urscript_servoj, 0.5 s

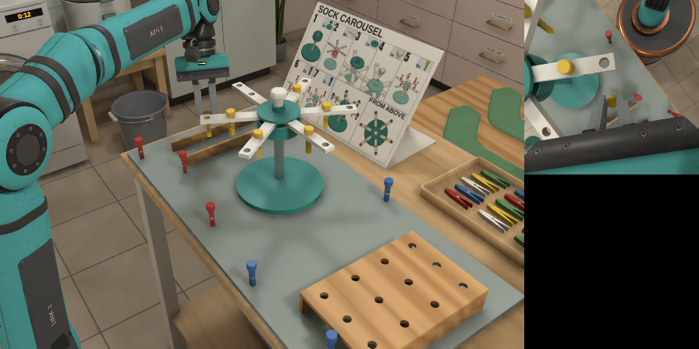R joints -51 3 93 -11 101 -34, 449 412 191, -4 -33 -94, -99 11 0, 17. Camera 297 -625 807, 20 77 -61, 96 -27 -3
servoj([-0.8866, 0.0468, 1.6198, -0.1857, 1.7553, -0.5853])
rq_move(215)

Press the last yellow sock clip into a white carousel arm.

servoj([-0.7858, 0.1536, 1.2998, -0.2121, 1.8828, -0.8224])
rq_move(254)
